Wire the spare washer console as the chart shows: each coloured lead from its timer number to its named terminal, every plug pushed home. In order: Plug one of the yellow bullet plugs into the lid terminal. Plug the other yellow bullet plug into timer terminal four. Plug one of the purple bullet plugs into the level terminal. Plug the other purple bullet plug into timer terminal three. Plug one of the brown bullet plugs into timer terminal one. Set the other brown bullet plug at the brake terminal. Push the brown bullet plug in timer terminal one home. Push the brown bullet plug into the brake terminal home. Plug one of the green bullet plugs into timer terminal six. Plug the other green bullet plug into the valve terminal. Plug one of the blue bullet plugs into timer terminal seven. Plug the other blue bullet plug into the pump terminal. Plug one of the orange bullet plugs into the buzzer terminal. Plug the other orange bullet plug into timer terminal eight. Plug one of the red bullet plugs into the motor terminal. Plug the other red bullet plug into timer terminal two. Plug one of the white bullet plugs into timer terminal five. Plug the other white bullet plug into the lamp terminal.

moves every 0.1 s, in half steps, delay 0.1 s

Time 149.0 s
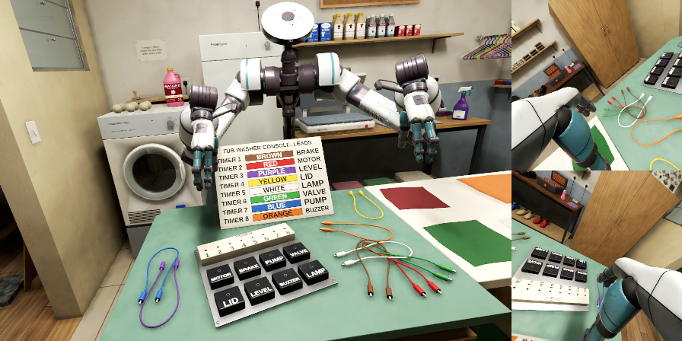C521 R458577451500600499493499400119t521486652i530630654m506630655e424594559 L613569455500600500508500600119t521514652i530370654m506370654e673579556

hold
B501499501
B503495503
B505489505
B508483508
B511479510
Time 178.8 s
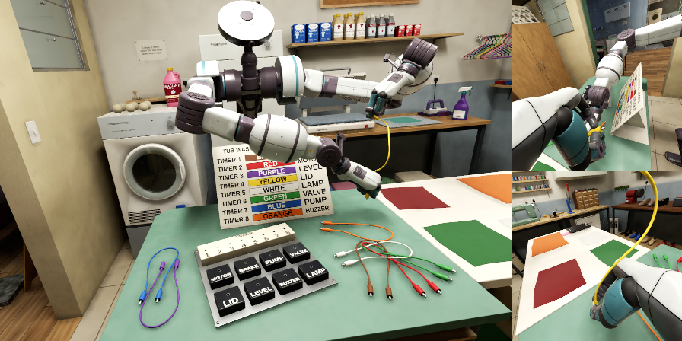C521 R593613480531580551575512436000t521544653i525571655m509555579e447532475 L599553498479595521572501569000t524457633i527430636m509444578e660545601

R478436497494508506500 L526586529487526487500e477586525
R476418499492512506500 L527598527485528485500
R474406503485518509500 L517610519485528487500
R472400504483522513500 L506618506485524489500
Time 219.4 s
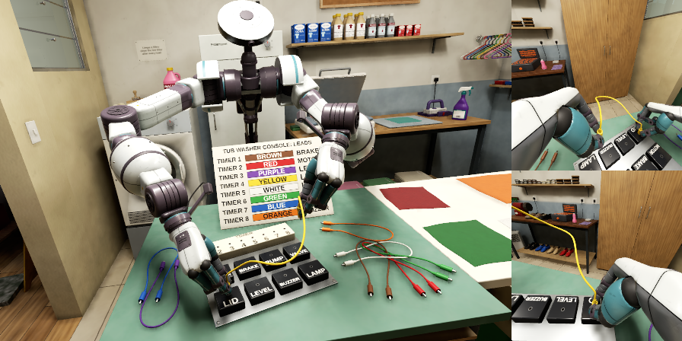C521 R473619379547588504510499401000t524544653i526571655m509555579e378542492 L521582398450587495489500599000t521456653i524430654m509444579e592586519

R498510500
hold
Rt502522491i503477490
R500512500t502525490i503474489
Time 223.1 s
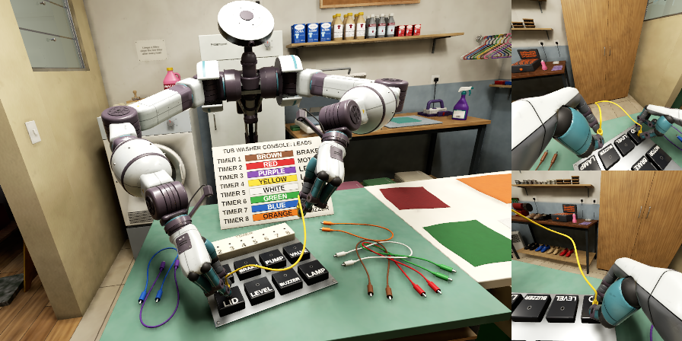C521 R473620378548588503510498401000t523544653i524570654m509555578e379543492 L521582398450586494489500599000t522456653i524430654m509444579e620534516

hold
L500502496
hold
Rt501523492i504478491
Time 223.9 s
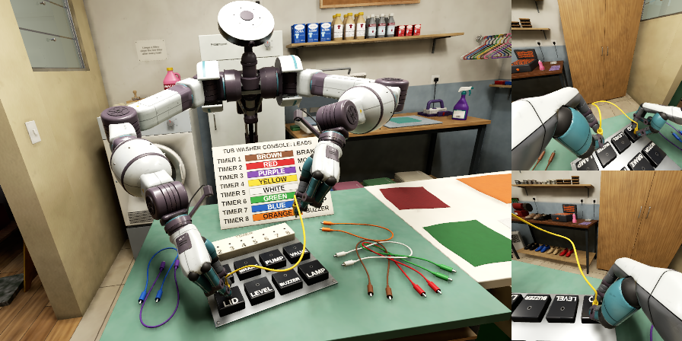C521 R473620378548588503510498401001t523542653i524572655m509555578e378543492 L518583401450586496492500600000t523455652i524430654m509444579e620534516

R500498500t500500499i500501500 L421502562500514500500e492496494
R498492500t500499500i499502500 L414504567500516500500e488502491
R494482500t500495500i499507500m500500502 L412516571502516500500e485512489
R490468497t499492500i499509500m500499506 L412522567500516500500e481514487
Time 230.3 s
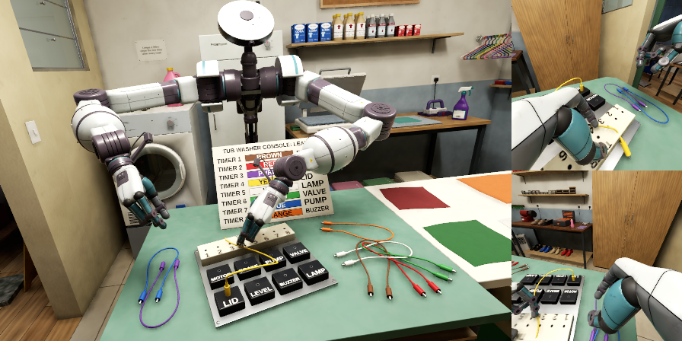C521 R430592414549587506511500401014t522534653i523582655m509554593e336527531 L481622433446584510517499599020t522471654i523415655m509446593e611558515

hold
L500500498t499497500
L500496498t499497500
L500488500
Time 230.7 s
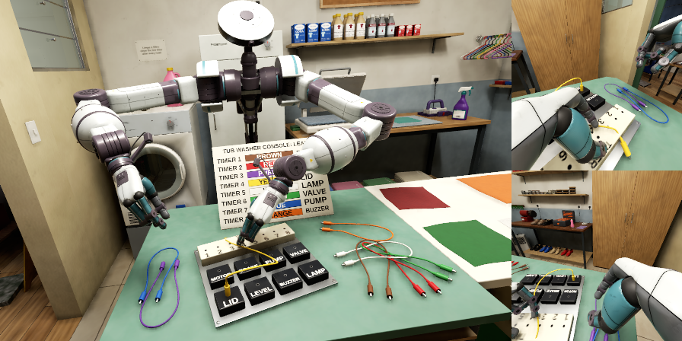C521 R430592414549587506511500401014t522534653i523582655m509554593e336527531 L481622433446584510517499599017t522468654i523416655m509446593e611558515

L500478500t500500499
L502462500
L508448500e512466497
L518424497t500501500e520448499
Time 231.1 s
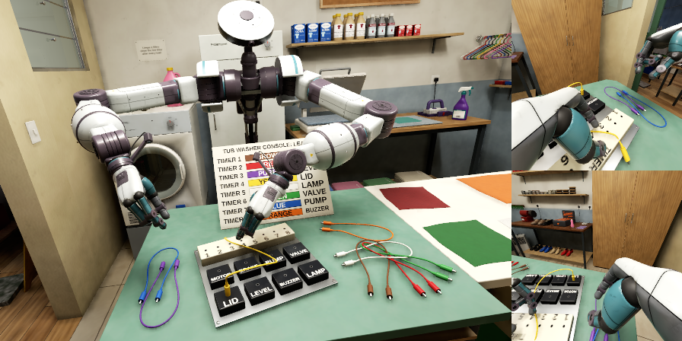C521 R430592413549587506511500401014t522534653i523582655m509554593e336527531 L481616433446584509517500599016t522467653i523416655m509446593e612556515

L530402494e528438504
L536392494e532434506
L538400494e532438510
L530420496e522452509
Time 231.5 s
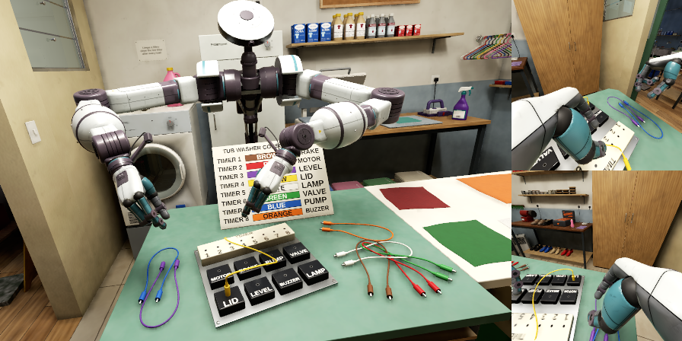C521 R430593414549587506511500401014t522534653i523582655m509554593e336527531 L488593432446584509516500599017t522468653i523416655m509446593e619541516

L520446495e514468507
L510478499
L502492498
L500498498
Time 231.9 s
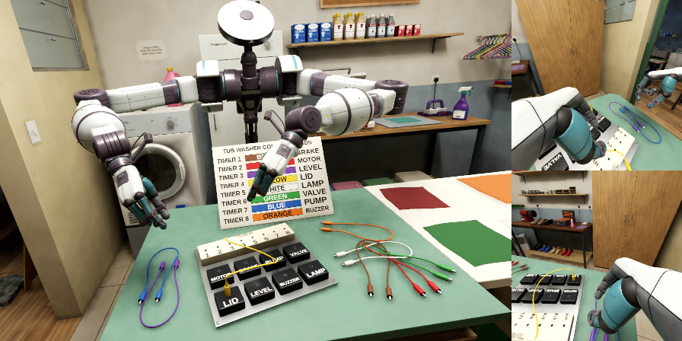C521 R430593414549587506511500401014t522534653i523582655m509554593e336527531 L491585431446584509517500599017t522468653i523416655m509446593e621537517

hold
hold
R500490500t500502500i500498500 L506494500500498500500
R500476500t499500500i500501500 L516486503500494500500
R512466509502510506500t500502500i501498500 L536484506500488498500
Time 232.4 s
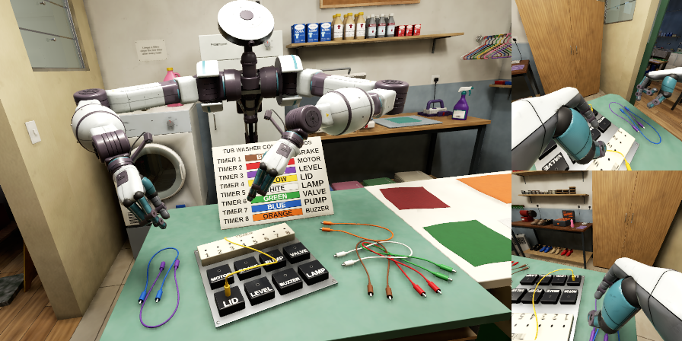C521 R430592413549587506511500401013t522534653i523582655m509554593e336527531 L492585431446584509516499599017t522468653i523416655m509446593e621536517

R525464519503524514500t499500500i500500501e500486498 L556486509500482496500
R535466526503536522500i500499500e507494488 L571486512498478496500e540486538
R544476530504544528500t500499500 L581488514498474494500e546486545
R550482533508552530500 L579490512500474494500e540488542
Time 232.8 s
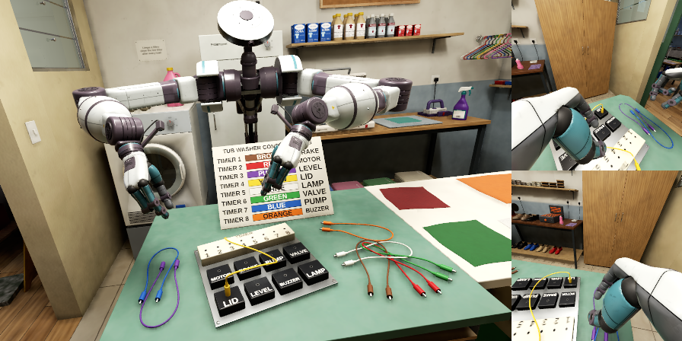C521 R433585417542591500496502400012t521535653i523581655m509554593e336525530 L503582432447585502504500600017t522468653i523416655m509446593e628535523

R552490533512554531500 L560496507502482496500
R553494529514554531500i500501500 L536498502500490498500
R553498529518554529500 L514502499500496498500
R550500531523554527500e604468397
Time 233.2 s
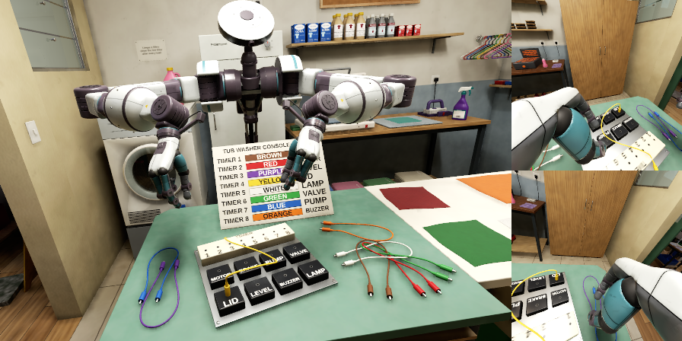C521 R443582424522597495457505410012t521535653i523581655m509554593e346522516 L516580434449586495490500599017t522468653i523416655m509446593e635533531

R550502531527554525500e609466404 L498498500
R550508531529554522500e615472412
R550522531531554520500e614462422
R549538529531552516500e616452432
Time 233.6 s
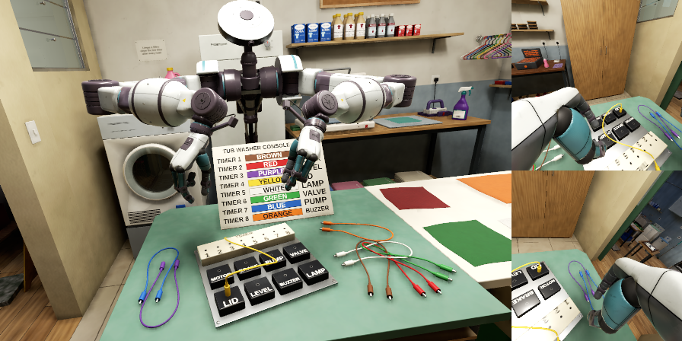C521 R453583431507600507424510436013t521535653i523581655m509554593e367517497 L516580434450586495489500599017t522468653i523416655m509446593e635533531

R545562526531550512500e609460444
R537586524528546509500e599472455
R523608517520532505500e576508466
R514610507512518503500e547540479
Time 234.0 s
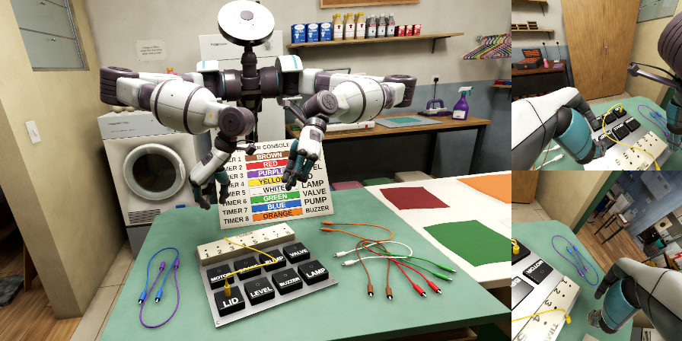C521 R462597437505596526405513471013t521535653i523581655m509554593e390509485 L516580434450586495489500599017t522468653i523416655m509446593e635533531

R504602504506508500500e527554487
R500586504e514546493
R500560502
R500540500
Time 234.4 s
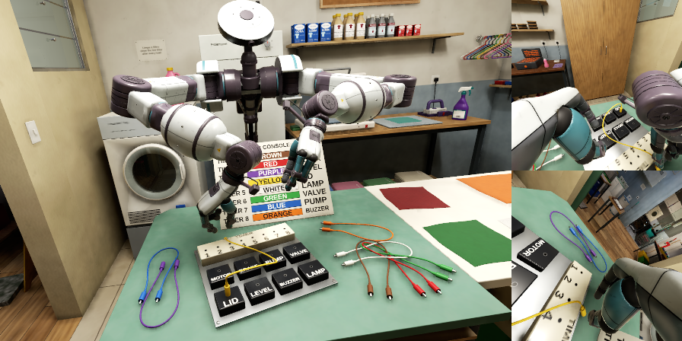C521 R464618439507595531403513480013t521535653i523581655m509554593e397519481 L516580434450587495489500599017t522468653i523416655m509446593e635533531

R500520500498500500500
R500512502
hold
hold
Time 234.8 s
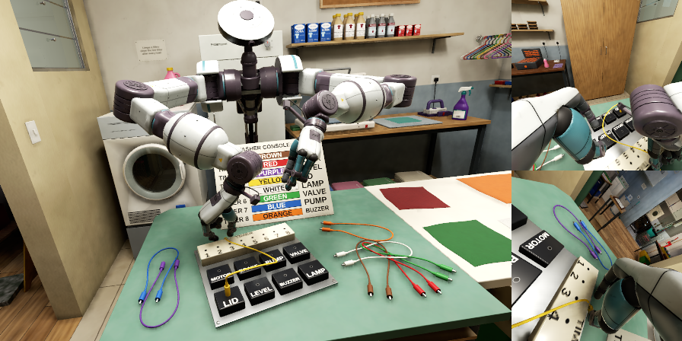C521 R464624439507595531403513480013t521535653i523581655m509554593e398522481 L516580434450586495489500599017t522468653i523416655m509446593e635533531

hold
R502506502
R502514504
R502518506
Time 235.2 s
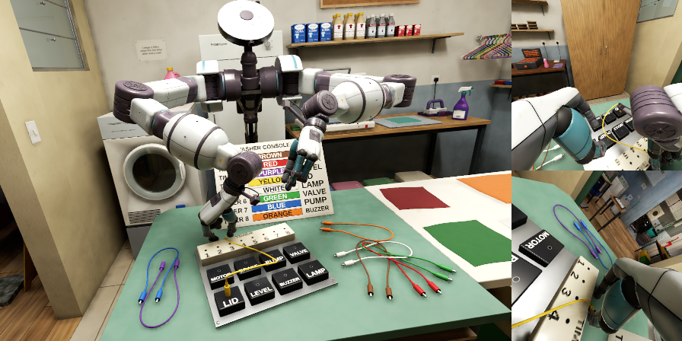C521 R464625439507595530403513480013t521535653i523581655m509554593e398522481 L516580434450586495489500599017t522468653i523416655m509446593e635533531

R502516506
R502514506 L500500500
R502514506
hold
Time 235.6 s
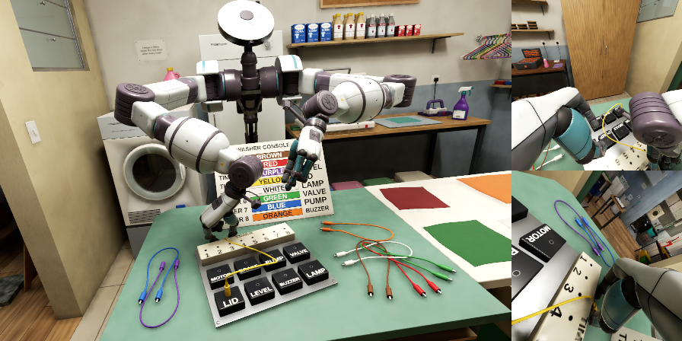C521 R464628440507595530403513480013t521535653i523581654m509554593e398524481 L516580434450586495489500599017t522468653i523416655m509446593e635533531

R502510502
hold
Rt500504499i500497499m500500499
Rt501508498i501492498m500500496
Rt501515496i502486496
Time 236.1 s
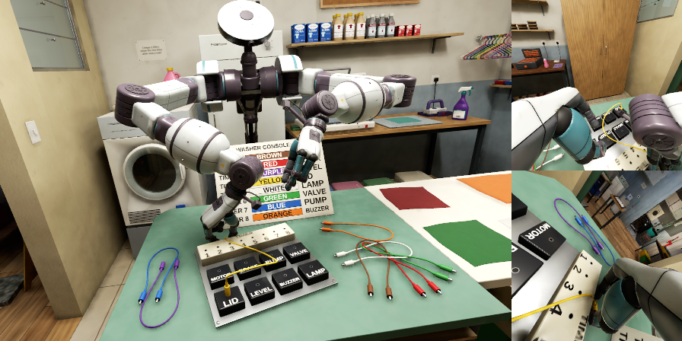C521 R465629441507595530403513480011t521536653i523581654m509554592e398525481 L516580434450586495489500599017t522468653i523416655m509446593e635533531

R500504498t503518495i503482495m500500496
Rt502514496m500500496
Rm500500496
Ri502488496m500500496
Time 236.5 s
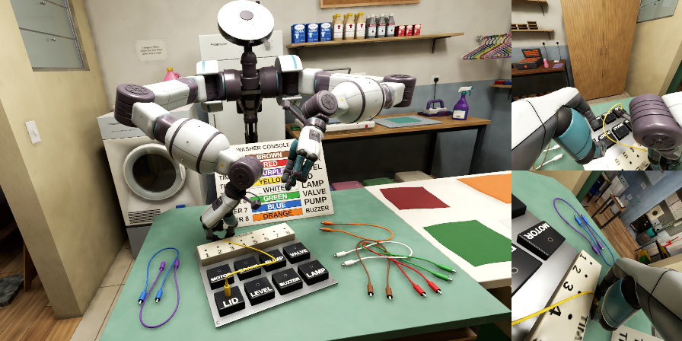C521 R464629441506595530403513480000t522545650i524573652m509555587e398525481 L516580434450586495489500599017t522468653i523416655m509446593e635533531

Rt501511497i502487496m500500496
Rm500500496
Rt502512497i502486496m500500496
Rm500501497
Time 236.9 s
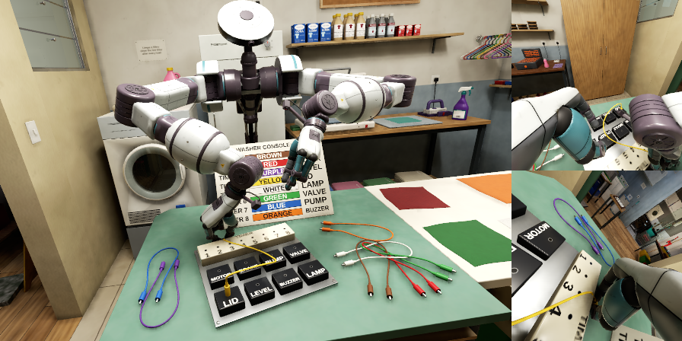C521 R464629441506595530403513480000t521546651i524573653m509555581e398525481 L516580434450586495489500599017t522468653i523416655m509446593e635533531

Rt502513496i502485495m500501498
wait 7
R502504498
R502502498
R502500500
R502496500
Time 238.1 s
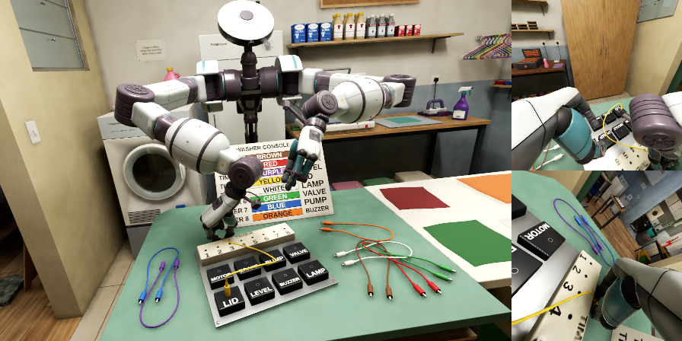C521 R464629441506595530403513480000t521546651i524573653m509556579e398525481 L516580434450586495489500599017t522468653i523416655m509446593e635533531

R500492502
R498486504t502508498i502490497m500500499
R498480504t501503500i501496499e496482502
R500474504
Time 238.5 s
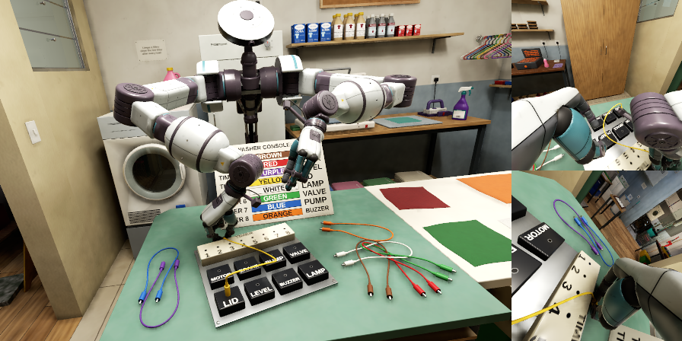C521 R465627441507595530403513480000t521545651i524572653m509556579e397524481 L516580434450586495489500599017t522468653i523416655m509446593e635533531

R500468502t501505499i500495499
R500468502
R500478500
R500492500t501506498i501494498
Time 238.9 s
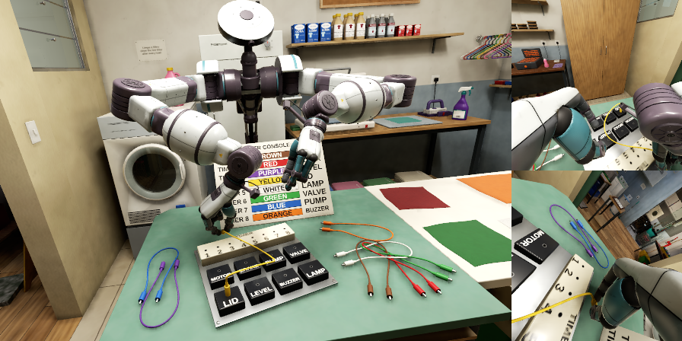C521 R464620442507595530403513480000t521544652i524573654m509556578e396520482 L516580434450586495489500599017t522468653i523416655m509446593e635533531

hold
hold
R500496500t501507498i501493498
R500490500t501508498i501492498
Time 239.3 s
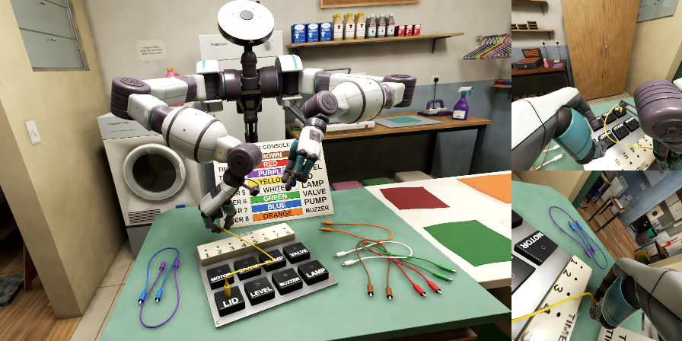C521 R464619442507595530403513480000t522544652i524572654m509556578e396519482 L516580434450586495489500599017t522468653i523416655m509446593e635533531

R500478500
R500466500
R500444500t501509498i501491498e494466504
R502420500498498500500e490452505
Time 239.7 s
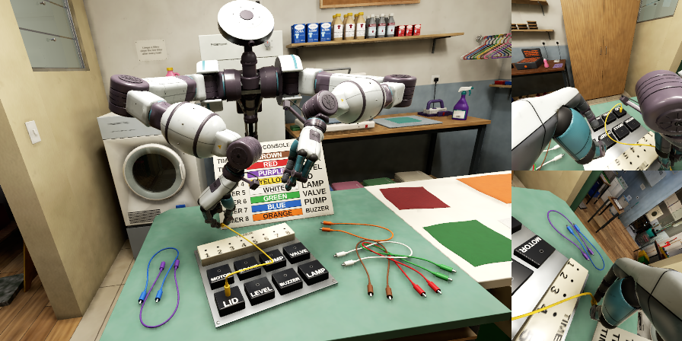C521 R464612442507595530403513480000t521545652i524572654m509556578e394515482 L516580434450586495489500599017t522468653i523416655m509446593e635533531

R506398498494490500500t501510497i502490497e483442511
R508394496488482499500e481438515
R512404493478472497500t501509497i501491497e477438519
R516430495472462493500t501510497i501490497e467454522
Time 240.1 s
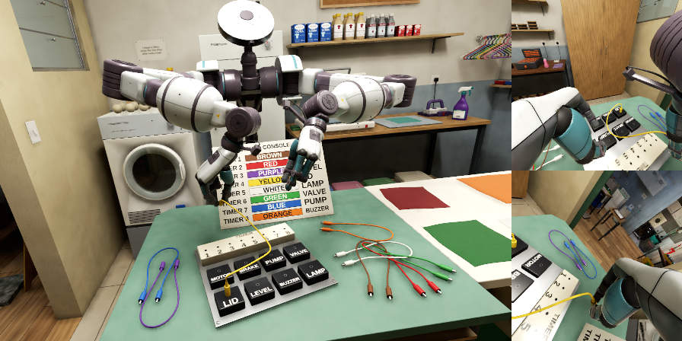C521 R466590441505598521407512466000t521545652i524572654m509556578e390502485 L516580434450586495489500599017t522468653i523416655m509446593e635533531

R516456493468458490500t502513496i502488496e457470526
R515472489469456486500t502516494i503485494e452484527
R513488491469456482500t502518494i503483493e444496531
R513498491471458480500t502520493i503480492
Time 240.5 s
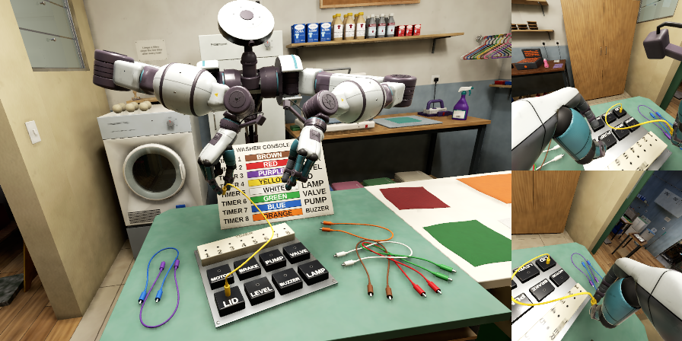C521 R469583438508600503421508439000t521545652i525572654m509556578e383497490 L516580434450586495489500599017t522468653i523416655m509446593e635533531

R513502489473458477500t503522492i504478491
R513506489473456475500
R511512489475456473500t503523491i504477491e419536550
R509520488478458471500t503517493i501484493e423544552
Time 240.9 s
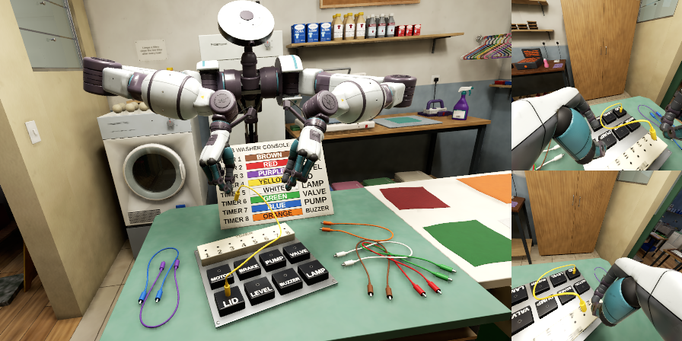C521 R474583435528595488450504414000t521552650i528565652m509556578e365503500 L516580434450586495489500599017t522468653i523416655m509446593e635533531

R509536486482458467500e427558552
R509554486484458467500t501493503i497507503m500499515e435566549
R505542490489474477500t501497503i499504503
R498516496t501499502i499502502
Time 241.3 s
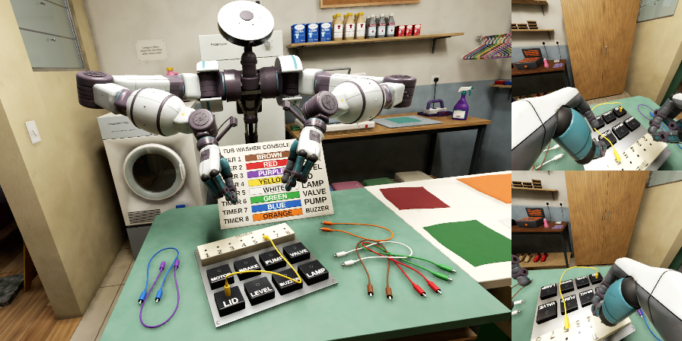C521 R476591433547587488474501403000t520549652i525568654m509554586e355512507 L516580434450586495489500599017t522468653i523416655m509446593e635533531

Rt500503501i500496501
Rt501505498i501494498
Rt502515495i503484494m500500496
Rt503523491i504477490
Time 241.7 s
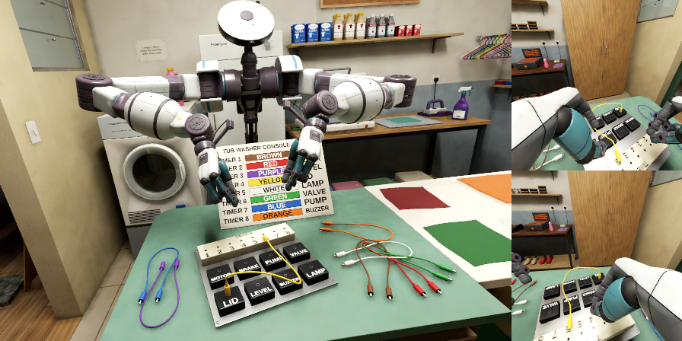C521 R476591433550586488476500403000t521550653i525566655m509555593e353514509 L516580434450586495489500599017t522468653i523416655m509446593e635533531

R500496500t502519493i503481493m500499497 L502500500
R500482500t501507497i501493497m500499500 L514500501
R506470498502504504500t500490500i498508500m500500503 L534500504
R518464495509518517500t500481500i498518500m500500504 L560500507
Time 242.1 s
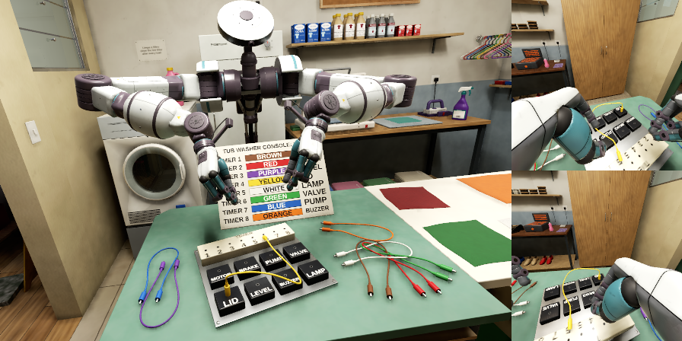C521 R476588432549586488474501403000t521550652i526567654m509554590e353513509 L519580434450587495489500599017t522468653i523416655m509446593e637533533

R530466492516530529500i498517501e586438435 L580500510e539490554
R539474490522536535500i498511501e616430420 L590500509e541486560
R541486488526538537500i499503500e633438419 L584502509e537488556
R539494488530540536500e640454425 L558504507
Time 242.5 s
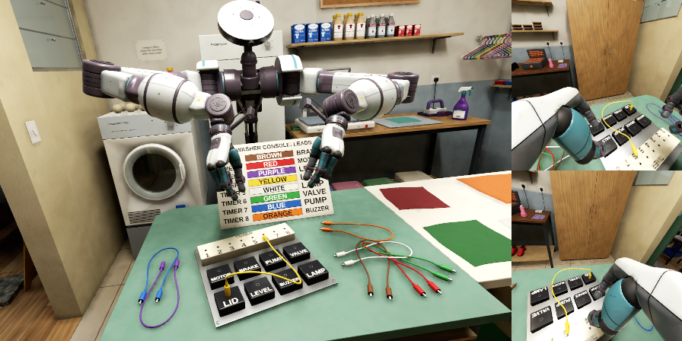C521 R481583431530595490454506412015t521533653i524583655m509554593e368503498 L535580436450586494489500599017t522468653i523416655m509446593e643531542

R535496486532540534500t500500501e640466435 L530500502
R533496484534540530500e637478445 L512496499
R533504486539540528500 L502502500
R535510484541540524500
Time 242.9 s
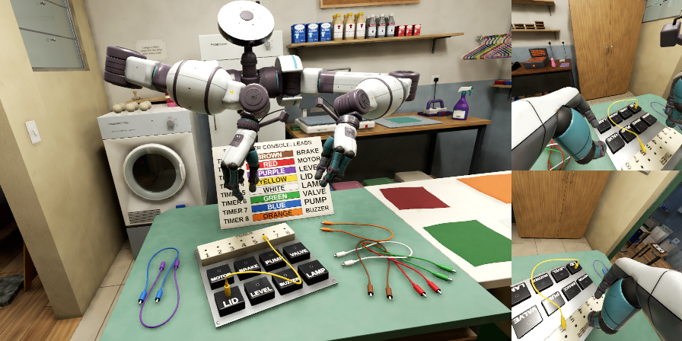C521 R487583428508599509428512432015t521533653i523583655m509554593e396496484 L541580437450586495489500599017t522468653i523416655m509446593e647530548

R535522484541540520500
R533546486541540516500t501501500e622532473
R527570485539536512500e617540478
R521592487530528508500e589564485
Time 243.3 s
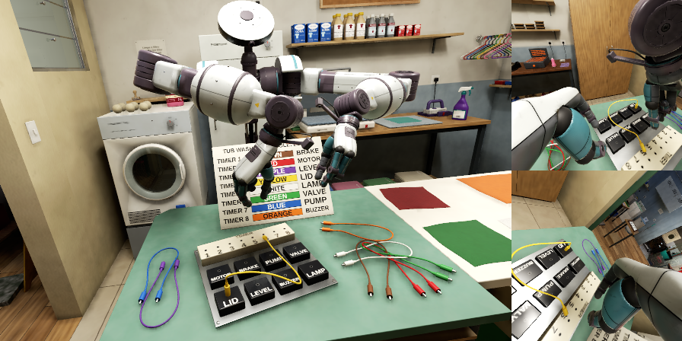C521 R494589426503593538410518461015t521533653i523583655m509554593e421501477 L541580437450586495489500599017t522468653i523416655m509446593e647530548

R512606493518518505500e559580489
R504600498e532568494
R500580500500502500500e516548499
R498556500e506530500
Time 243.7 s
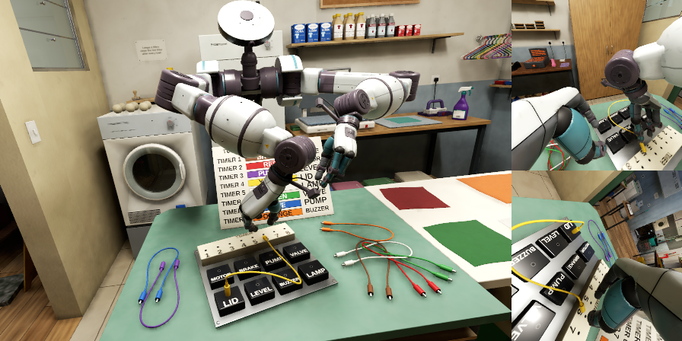C521 R497610425505587548405520474014t522534653i523583655m509554593e436516474 L541580436450586495489500599017t522468653i523416655m509446593e647530548

R500536502
R500524502
R502510498
R500504498
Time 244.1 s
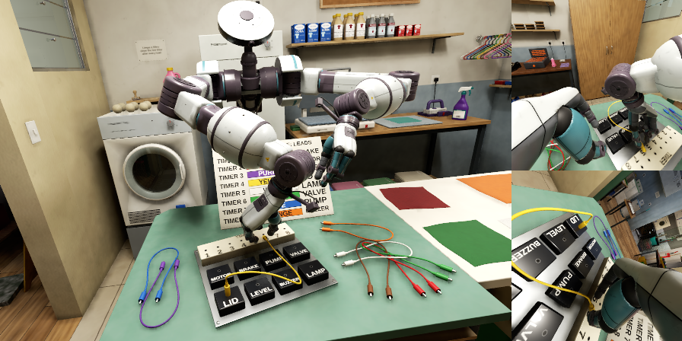C521 R496618425505588548405520475014t522534653i523583655m509554593e437521474 L541580437450586495489500599017t522468653i523416655m509446593e647530548

hold
hold
hold
R500504504
R500510508
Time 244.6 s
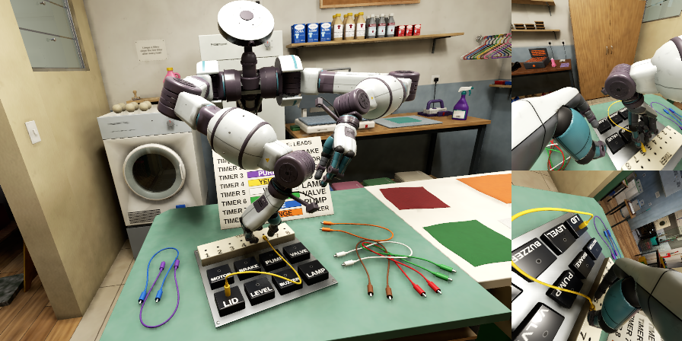C521 R496618425505588548405520474014t522534653i523583655m509554593e437522474 L541580437450586495489500599017t522468653i523416655m509446593e647530548

R500512508
R498510508
R498510508
R499512510
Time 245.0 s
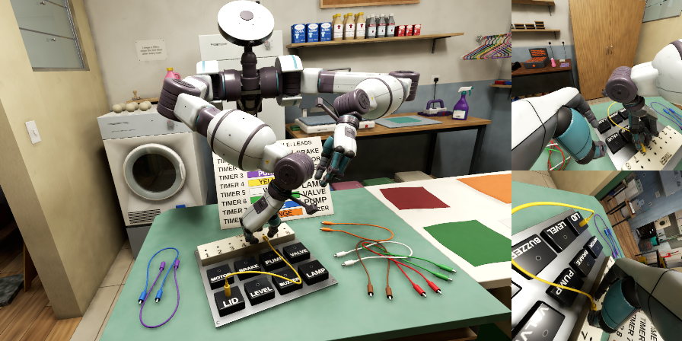C521 R496620427505588547405520474014t522534653i523582655m509554593e436522474 L541580437450586495489500599017t522468653i523416655m509446593e647530548

R501512510i499501501
R501512510
hold
R501512510504500498500i499503501
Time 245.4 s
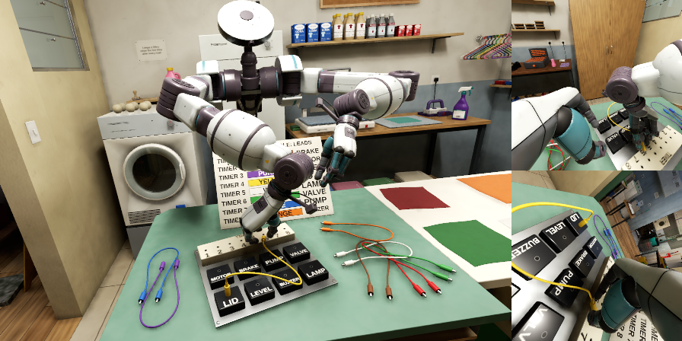C521 R496620427505588547405519474013t522534653i523581655m509554593e436522474 L541580437450586495489500599017t522468653i523416655m509446593e647530548

hold
hold
Ri499504501
hold
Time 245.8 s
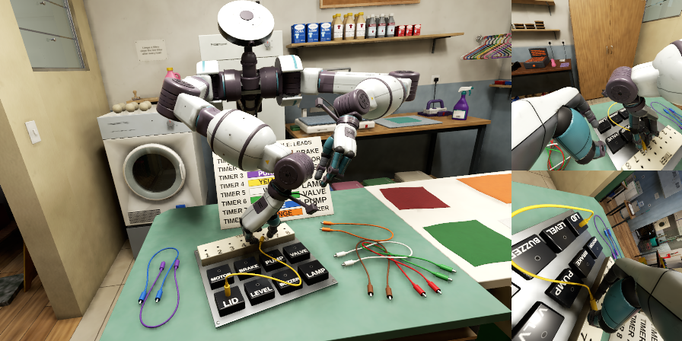C521 R496620427504588547405519474013t522534653i523580655m509554593e436522474 L541580437450586495489500599017t522468653i523416655m509446593e647530548

hold
Ri498505501
R501508510
R500500504502500500500
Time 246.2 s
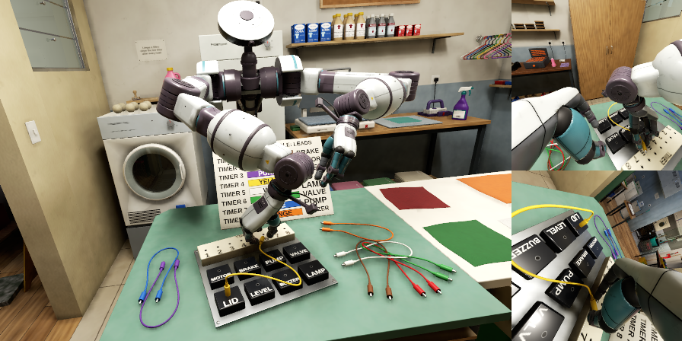C521 R496620426504588547405519473013t522534653i523581655m509554593e436522474 L541580437450586495489500599017t522468653i523416655m509446593e647530548

R498486500500500500500
R496472500i499505501
R494454500496496498500i500500499
R488434499488484497500i501498499e466438504
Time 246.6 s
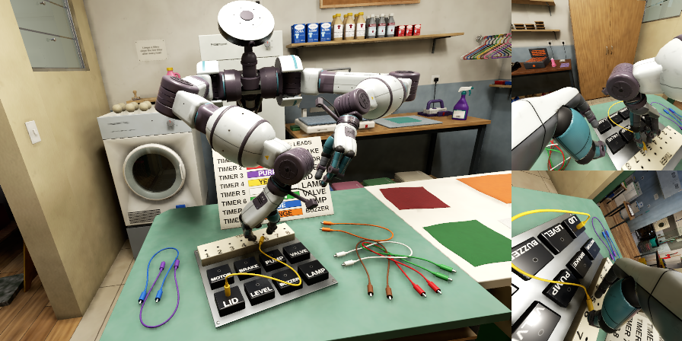C521 R496616427504589546406519473015t522534653i522585656m509554593e435521474 L541580437450586495489500599017t522468653i523416655m509446593e647530548

R482424501478470495500e441418509
R474428503470458492500i500499500e419414516
R466442504467452488500e401428523
R464448502465450482500e388438530
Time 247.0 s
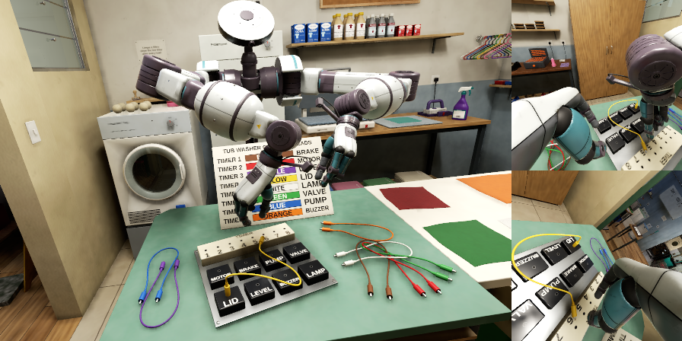C521 R491601426498595530417515447014t522534653i523583655m509554593e423505476 L541580437450586495489500599017t522468653i523416655m509446593e647530548

R462454502467450478500
R460466502469450474500
R462464500472450470500
R460468500476450469500e358504564 L500500500
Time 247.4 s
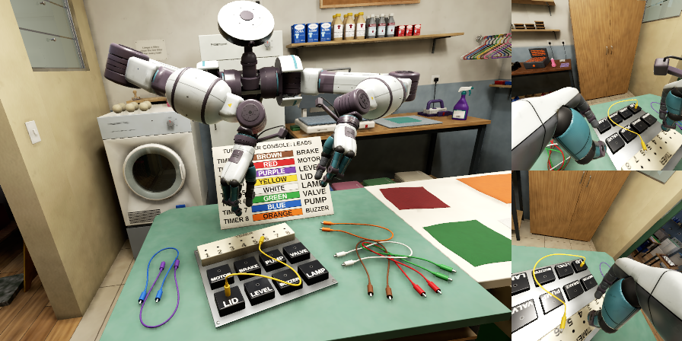C521 R483591425507600506445509417014t522534653i523583655m509554593e397495484 L541580437450586495489500599017t522468653i523416655m509446593e647530548

R458470498478448467500e354518576
R458472496482448463500e357532584
R458476496486450461500
R460476494490454461500
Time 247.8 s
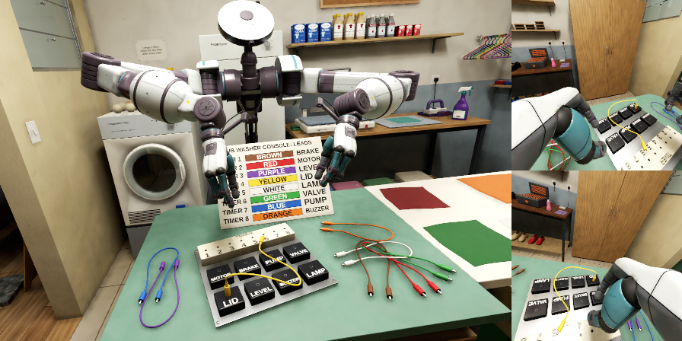C521 R476584425530595499483504401014t522534653i523583655m509554593e368498499 L541580437450586495489500599017t522468653i523416655m509446593e647530548

R464480492494460466500
R474486491497472476500
R486494493499484484500
R496498496
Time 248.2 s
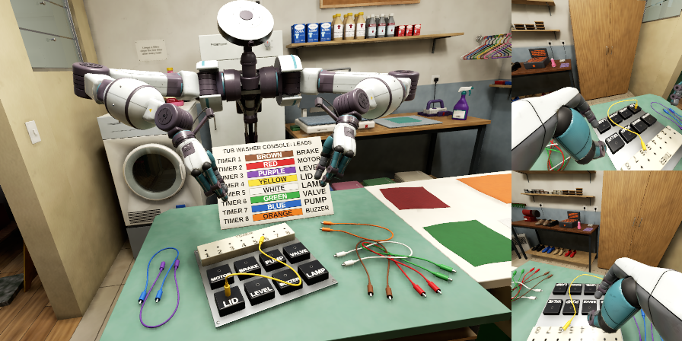C521 R471580425548588505510500400014t522534653i523583655m509554593e351504512 L541580437450586495489500599017t522468653i523416655m509446593e647530548

hold
hold
R498502498
hold
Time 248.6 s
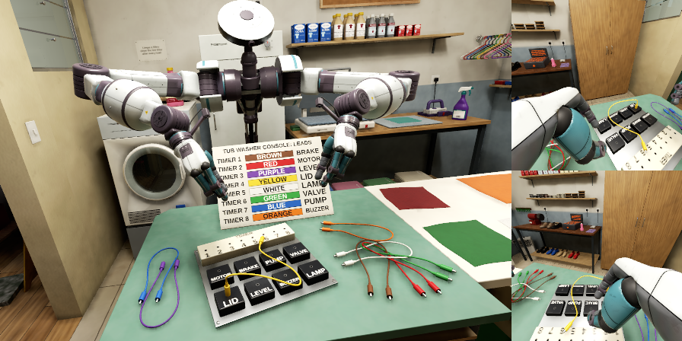C521 R470580424550587505511500401014t522534653i523583655m509554593e350505514 L541580437450586495489500599017t522468653i523416655m509446593e647530548

hold
hold
R500502498e502494498
hold
R500500500
